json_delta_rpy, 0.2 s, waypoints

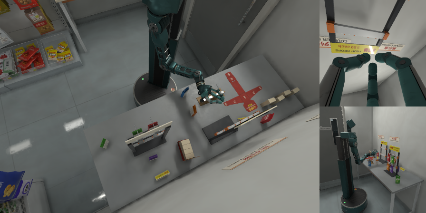R 306 521 267, 37 88 29, -93 33 17, 12, tips 0 -14 153, 12 7 153, -12 7 153. Base. Camera 846 229 1226, -35 -6 -94, -34 94 7

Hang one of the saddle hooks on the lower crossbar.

{"arm": {"position": {"x": -10.2, "y": -5.9, "z": -9.7}, "rotation": {"roll": 5.2, "pitch": 7.8, "yaw": 2.9}, "thumb": {"thumb_x": 0.0, "thumb_y": -0.2, "thumb_z": 0.1}, "index": {"index_x": 0.1, "index_y": 0.5, "index_z": 0.2}, "middle": {"middle_x": -0.6, "middle_y": -0.3, "middle_z": 0.2}}}
